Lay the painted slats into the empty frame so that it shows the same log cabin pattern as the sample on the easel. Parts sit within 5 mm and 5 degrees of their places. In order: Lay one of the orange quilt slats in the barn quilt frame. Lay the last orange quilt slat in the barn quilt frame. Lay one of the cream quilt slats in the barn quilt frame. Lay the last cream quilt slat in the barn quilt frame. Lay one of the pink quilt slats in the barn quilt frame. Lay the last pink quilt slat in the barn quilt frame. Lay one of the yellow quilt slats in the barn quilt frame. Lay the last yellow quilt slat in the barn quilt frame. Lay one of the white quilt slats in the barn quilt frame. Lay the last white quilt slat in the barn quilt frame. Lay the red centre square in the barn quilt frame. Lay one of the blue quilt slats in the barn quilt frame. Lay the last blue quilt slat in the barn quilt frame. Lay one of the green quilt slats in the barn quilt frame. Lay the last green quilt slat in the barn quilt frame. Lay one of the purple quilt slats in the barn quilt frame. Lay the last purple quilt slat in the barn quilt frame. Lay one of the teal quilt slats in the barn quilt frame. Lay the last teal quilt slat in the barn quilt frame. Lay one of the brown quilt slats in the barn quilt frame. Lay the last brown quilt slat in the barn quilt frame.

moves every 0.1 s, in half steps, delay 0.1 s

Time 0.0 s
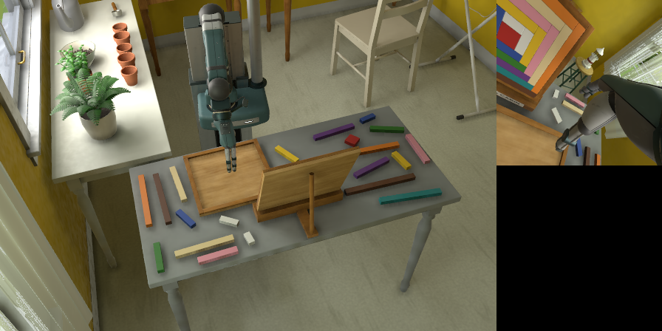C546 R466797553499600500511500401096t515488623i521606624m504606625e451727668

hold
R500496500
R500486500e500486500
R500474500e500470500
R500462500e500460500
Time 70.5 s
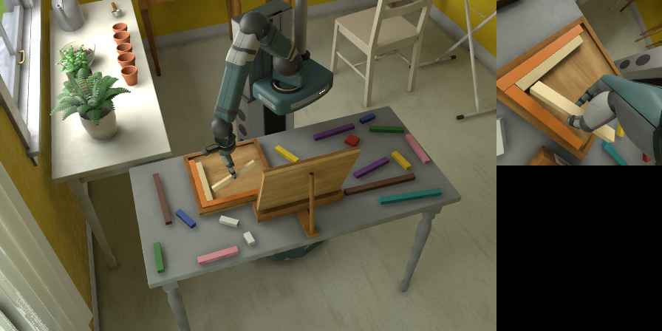C546 R464838570529585455478551583010t516529624i516563625m507545562e491711618

R499536499
R500542497
R505542493
R508536491
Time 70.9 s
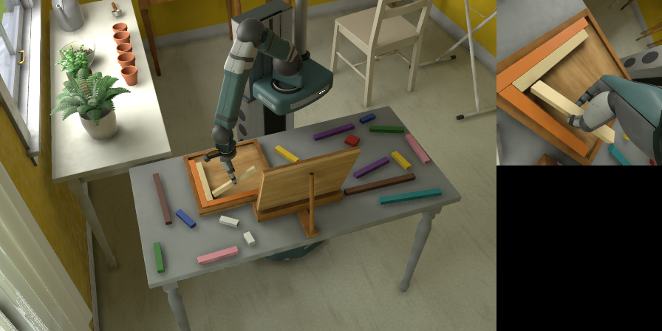C546 R464846570528585455479551584010t516529624i516563625m507545562e488714614

R508532488
R505526488500502500500
R500514492
R497506497
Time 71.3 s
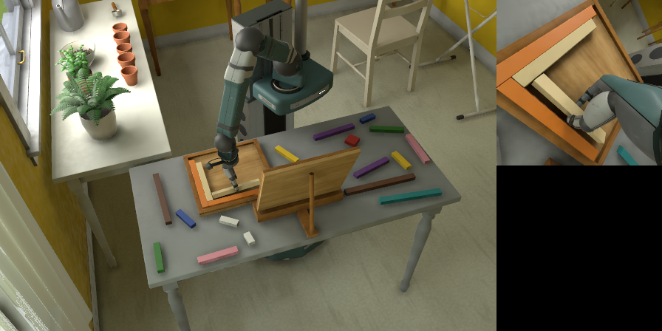C546 R465853567528585456479550584010t516529624i516563625m507545562e487719609

hold
hold
Rt501511497i501489497
R500498500500498500500t501505499i501495499
R500496500t500499500i500501500
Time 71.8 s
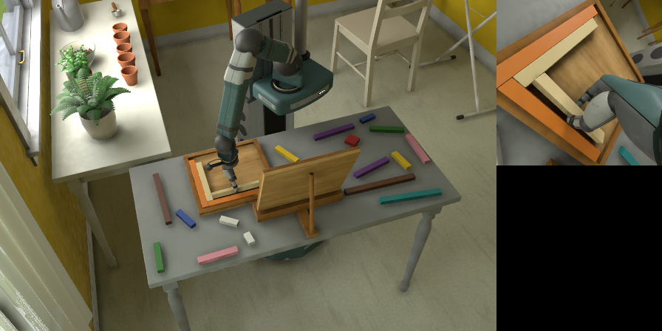C546 R465853567528585456479551584010t516529624i515563625m507545562e487720609

R500496500500496500500t500497500i500502500
Rt500496500i500504500
R500498494500498500500t500496500
R502498487i500504500m500499502
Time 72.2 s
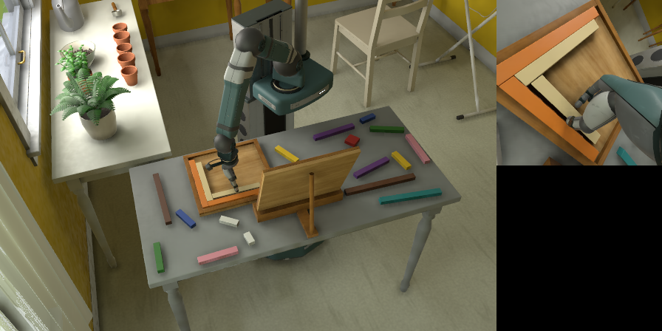C546 R465852567529585456477551583016t516525624i516567625m507545562e487719609

R504500483i500503500m500499506
R505500485i500503500
R504500486t500499500m500500506
R503500489m500500505
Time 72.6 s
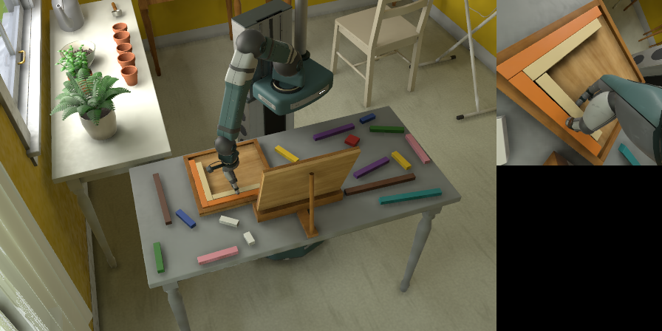C546 R466852563529585456477551583018t516523624i516570625m507544568e488720607

Rm500500503
hold
R499502499
hold
Rt499499500i499499500m500500501
R498500504500502500500m500500502
R498496507
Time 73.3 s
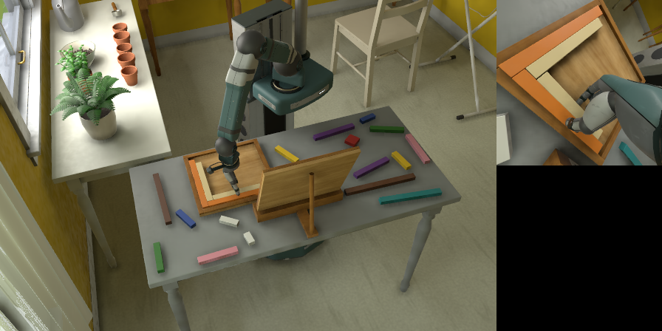C546 R466852563529585456477550583020t516523624i515572625m507543572e488721607

R497492505m500500502
R500486503i500501500
R504472502
R511458503
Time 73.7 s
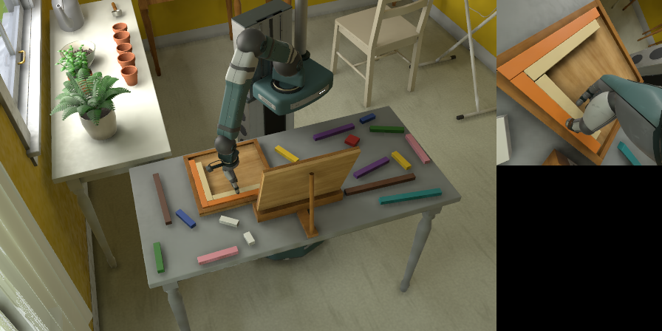C546 R466850564528585456478550584020t515522624i515571625m507543573e488719608

R533452510501494499500
R561454518504490499500
R592464522506484497500
R613476531509480498500
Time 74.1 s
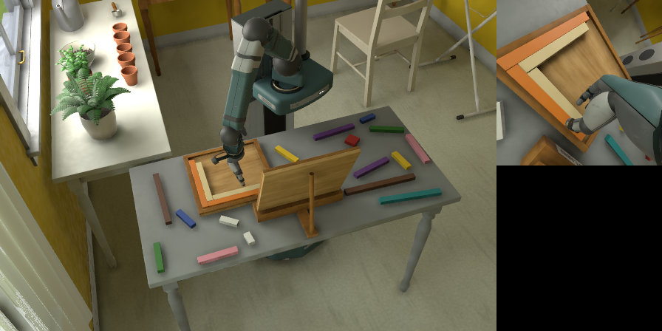C546 R476840566531586459474549583020t515522624i515572625m507543574e498710615

R623486535509476498500
R624492537509472498500
R623496535509468498500
R621496534509464498500
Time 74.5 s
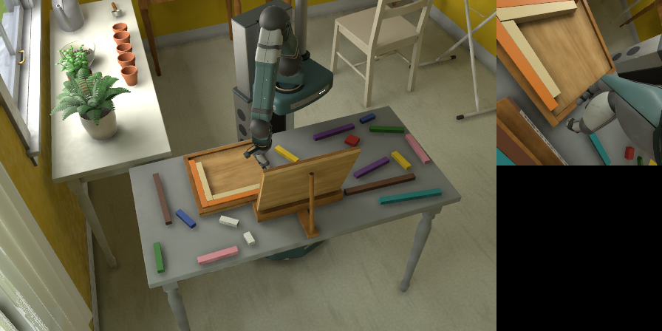C546 R501837573537587469461545580020t515522624i515572625m507543574e509705617

R620498535510462499500
R620498535508460500500
R620500532508458500500
R619500531508456500500
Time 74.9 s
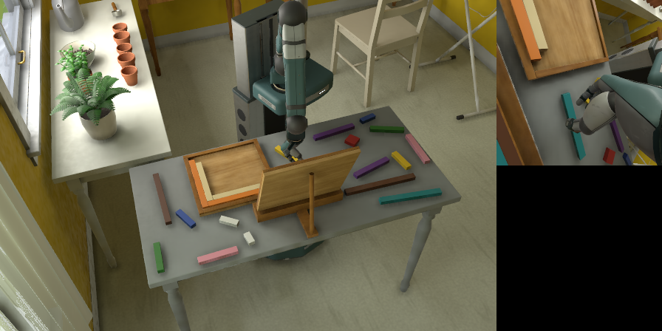C546 R534836583543589489437539567020t515522624i515572625m507543574e528703620

R620500530508456503500
R620500530508456503500
R622502528507458505500
R623504527505460503500
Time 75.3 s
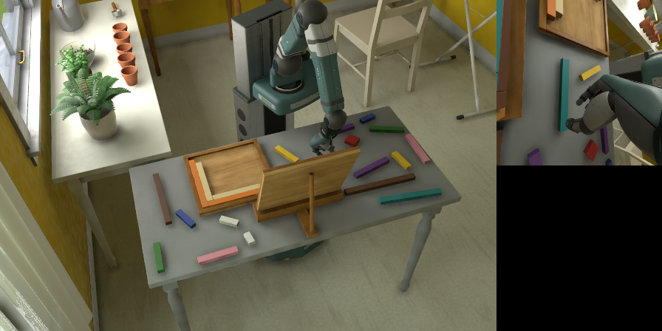C546 R558836590541591506419534548020t515522624i515572625m507543574e541704621

R623506527505460503500
R623508527507464505500
R625508526505468506500
R626510527504470504500
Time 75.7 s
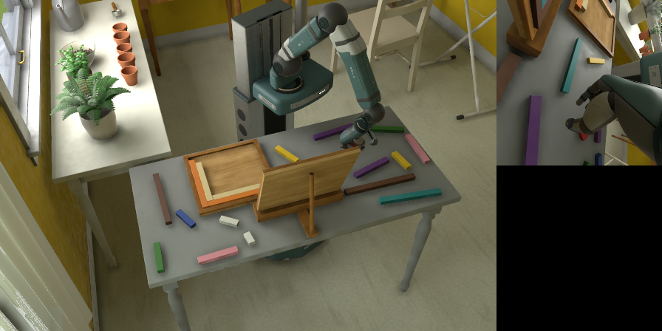C546 R587837598533592521407528523020t515522624i515572625m507543574e559710624

R627514529503472506500
R629516527503476506500
R630518529503478506500
R630520529501480507500
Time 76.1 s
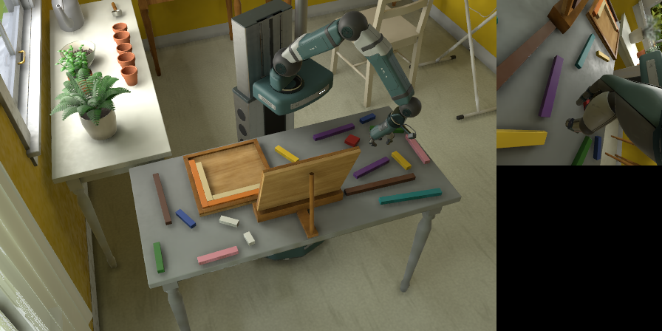C546 R619840607521593529402521502020t515522624i515572625m507543574e581726629

R629522530501484507500
R624524528501486507500
R604522523501488504500
R576520516500492503500
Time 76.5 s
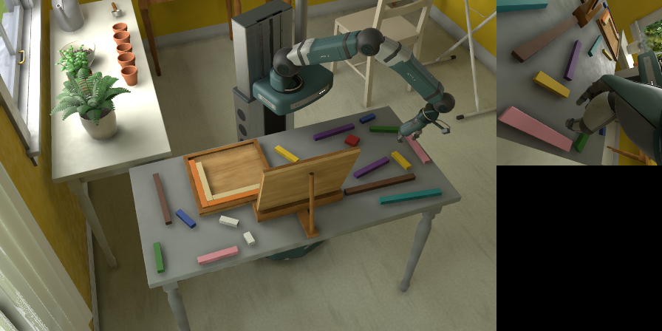C546 R643844615512594532402515491020t515522624i515572625m507543574e594743632

R539522505500496500500
R513528496
R500536494
R499542496
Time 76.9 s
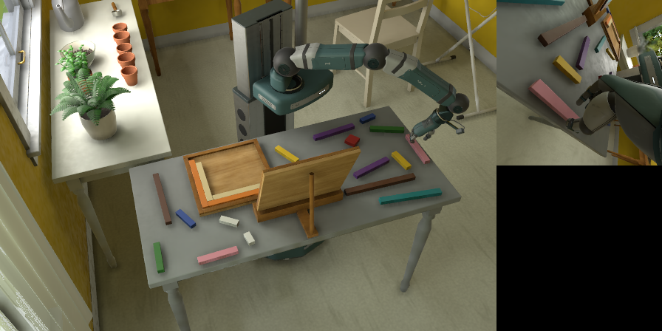C546 R653850617509594533402514487021t515522624i515572625m507543574e600759634

R500538497
R500528500
R500514500
R500504500
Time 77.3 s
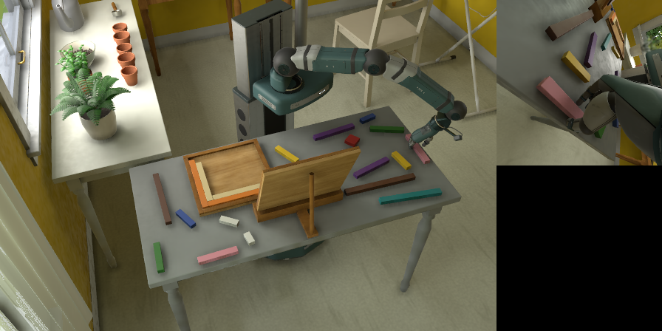C546 R653857617509594533402514487021t515522624i515572625m507543574e601763634

hold
hold
Rt500504500i500495500
hold
Ri500495500
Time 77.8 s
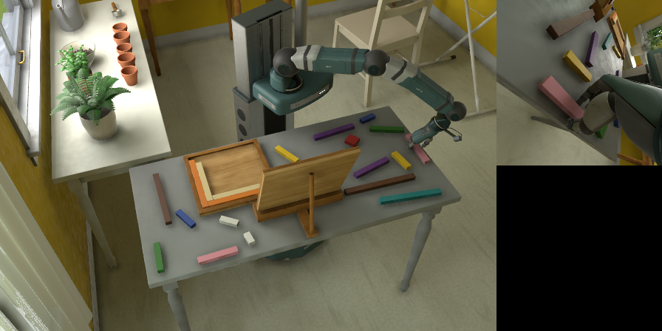C546 R653857617509594533402514487020t515523624i515572625m507543574e601763634

Rt500503500i500495500
Rt500503500i500495500
Ri501494500
Rt500503500i501494500
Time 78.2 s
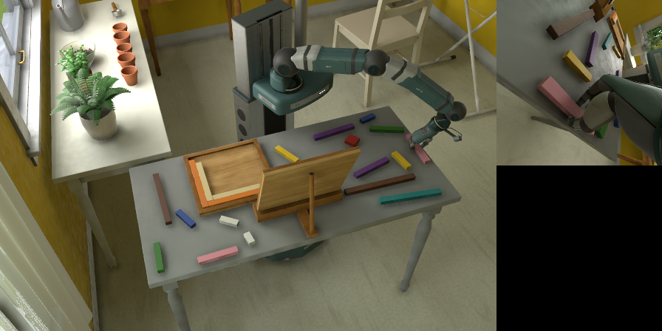C546 R653857617509594533402514487012t515527624i515566626m507543574e601763634

Rt500501500i501496499
Rt501507498i501493497m500500498
Rt501512497i502488496m500500497
Rt501513496
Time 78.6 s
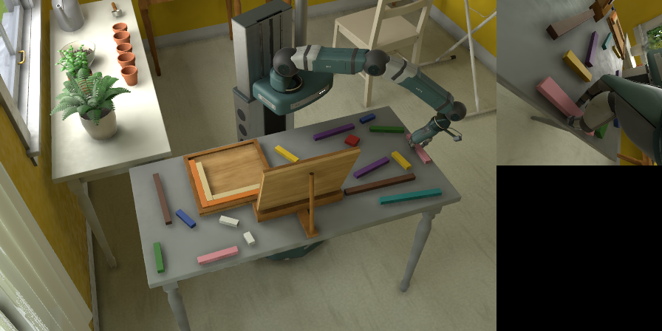C546 R653857617509594533402514487011t515527624i516563625m507543573e601763634

R500494500m500500497
R499484499t501512497i501488496m500500497
R496470498m500500497
R490456498504496499500m500500497
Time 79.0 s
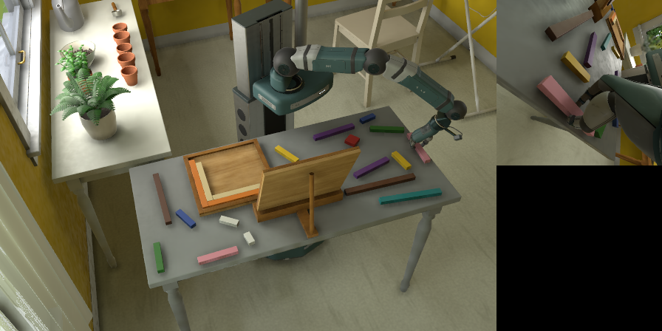C546 R653854617509594533402514487009t515529624i515563625m507544569e600760634

R466444492512486495500
R439438485520476490500m500500497
R408446478529462482500
R385460474537452478500m500500497
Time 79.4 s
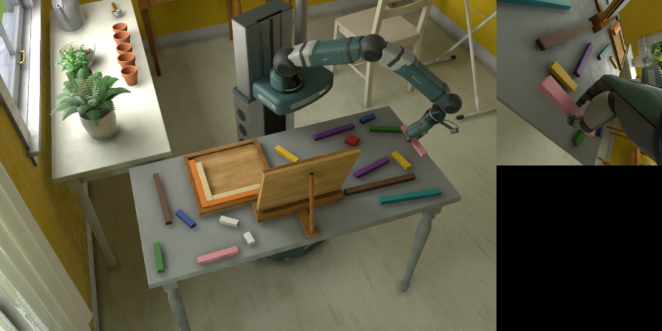C546 R640842614510587548407525472009t515529624i515562625m507544566e591740631

R373472471538448477500
R370480474538448474500
R371484476536448471500m500501499
R372488477533450471500
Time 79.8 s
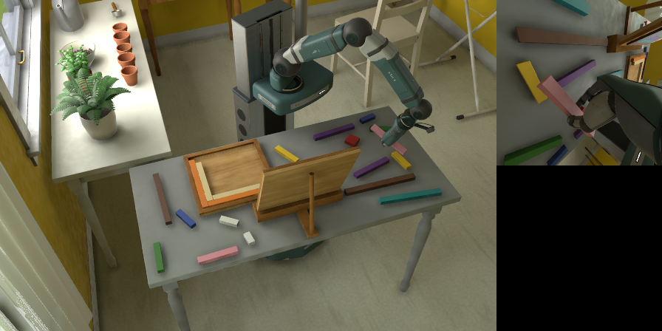C546 R611836608502569573431554451010t515529624i515562625m507544564e574722624

R372490477529452469500
R374492479527452468500
R374494481525452465500
R375496480522454464500
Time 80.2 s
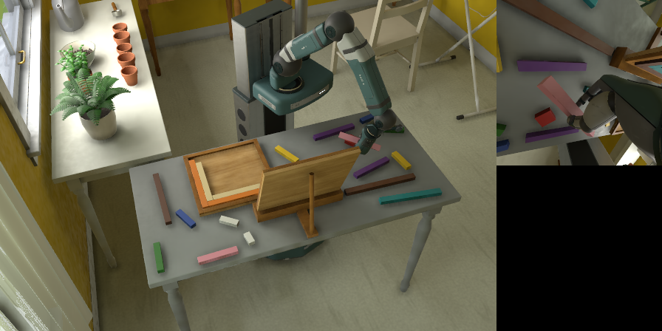C546 R585834603491554583462576446010t515529624i515562625m507545563e562715619

R375496480519456464500
R376496482513456464500
R376496482511456464500
R376496482508458464500
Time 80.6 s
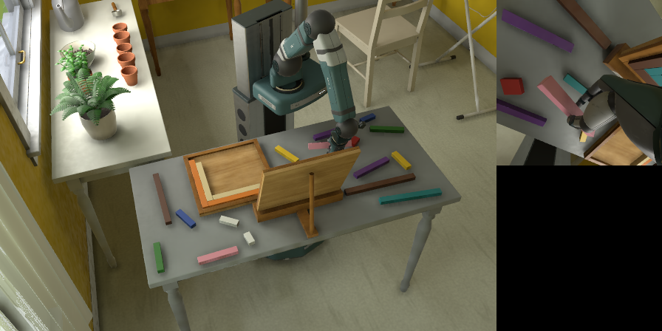C546 R555833598477548584503587451010t515529624i515562625m507545563e544710614

R378498480505458463500
R379498479501458465500
R378498480499456466500
R377498479495456467500
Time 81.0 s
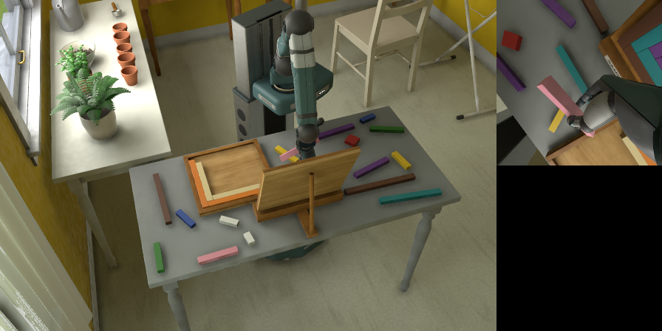C546 R522833593464556575546580462010t515529624i515562625m507545563e523707612

R378498477493454468500
R378498477490452471500
R378500477487450471500
R378502477486448475500
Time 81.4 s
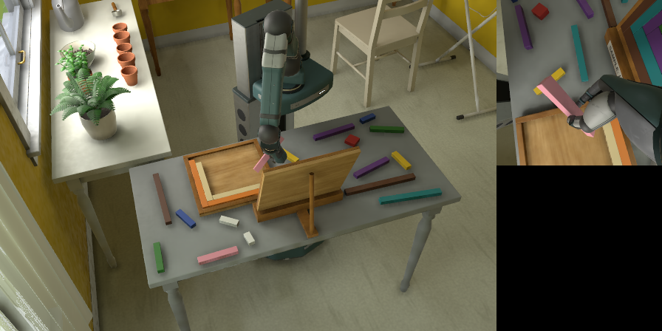C546 R495833589457568559571566475010t515529624i515562625m507545563e510708613

R380504476484448476500
R377504476483446478500
R375504477481442479500
R378504477481442482500
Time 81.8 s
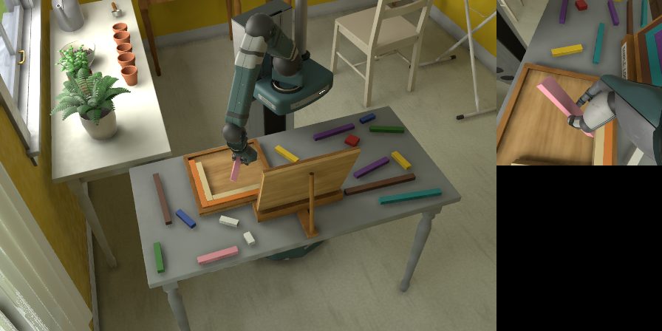C546 R466834585453582531587549501010t515529624i515562625m507545563e496710615

R399506480485452486500
R426504480488464492500
R463502485492478497500
hold
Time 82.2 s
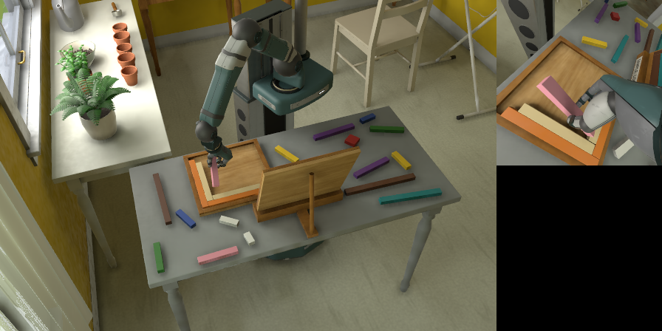C546 R445836581455589506587542525010t515529624i515562625m507545563e484715616

hold
hold
hold
hold
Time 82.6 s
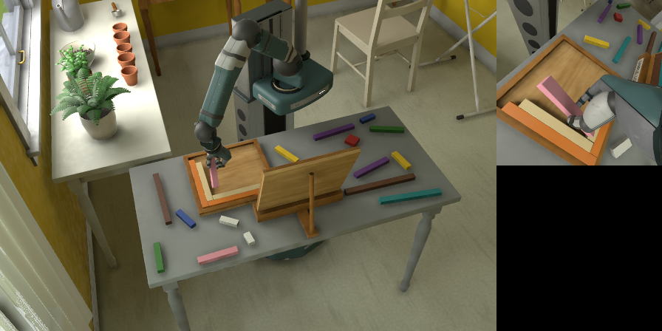C546 R445836580455589506587543526010t515529624i515562625m507545563e484715616

R506512500496500504500
R507526502493498507500
R508536503493496507500
R505544503493496507500i502489497
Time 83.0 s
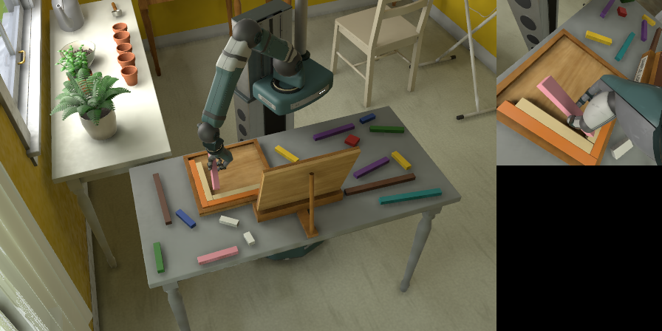C546 R446840580452588502585546525010t515529624i515562625m507545563e485715616

R501544504496498504500
R494540505
R490536504
R490532501500500500500
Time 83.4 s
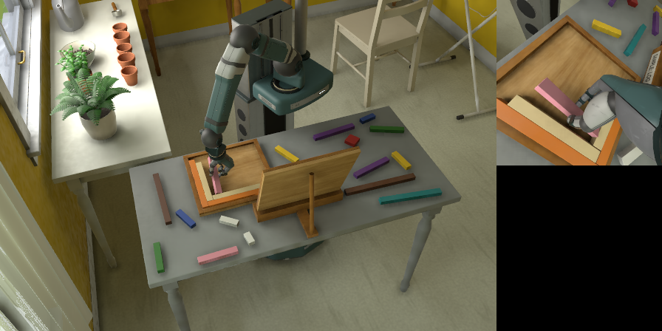C546 R446850581451587499584548524010t516529624i516563625m507545563e481720612

R493520498
R497508497500498500500
R500502497
hold
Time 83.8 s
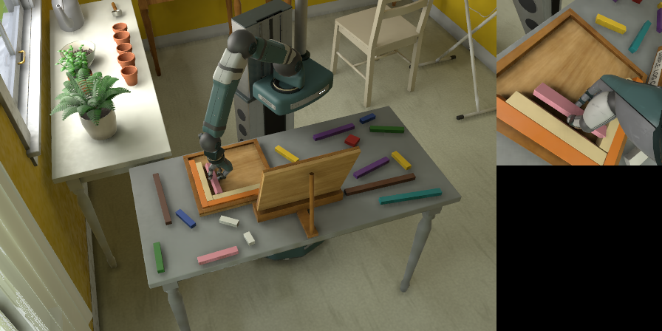C546 R445853581451587499584548525009t516529624i516563625m507545563e480722611

hold
R500498500t501508498i501491497
R500498500500502500500t500503499i500497499
R500498500t500499500i500501500
R500498500500502500500t500497500i500503500
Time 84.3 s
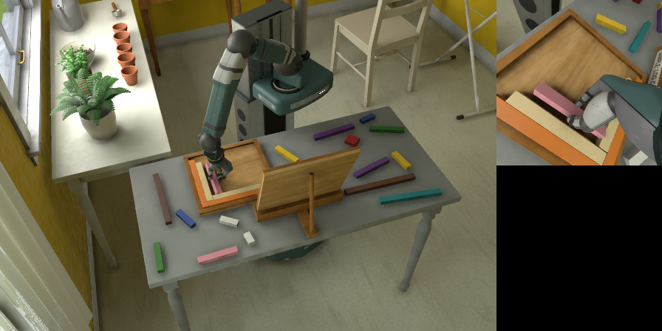C546 R445853581451587499584548525010t516529624i515563625m507545563e480722611

R493498498t500495500i500505500
R486498496t500494500i500507500m500500502
R482500495t500497500i500505500m500500506
R481500493m499500507
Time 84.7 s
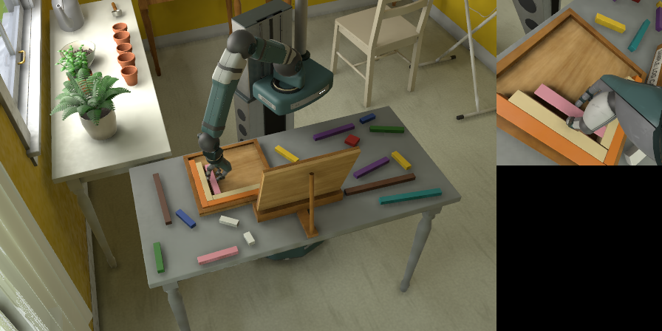C546 R442852580451587499584548524019t516523624i515570625m507545564e479723611

R483500493t500500501m499500506
R488500495m499500505
R493500498m500499504
hold
